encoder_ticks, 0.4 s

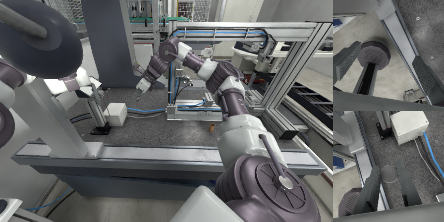R joints 97 58 -75 85 -73 7 84, 640 -321 300, 50 37 -78, 60 -80 0, 30. L joints 104 -23 21 2 -46 -111 72, 613 -88 360, 0 0 -100, 0 -100 0, 104. Torso joints 685. Camera 120 -62 648, 57 -53 -62, -68 -73 0
3152,2705,1194,3019,1220,2130,3000,30,3235,1782,2289,2067,1526,784,2862,104,685

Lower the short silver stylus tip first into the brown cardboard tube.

3110,2869,1219,3123,1224,2160,2969,0,3234,1783,2289,2067,1525,784,2862,104,685
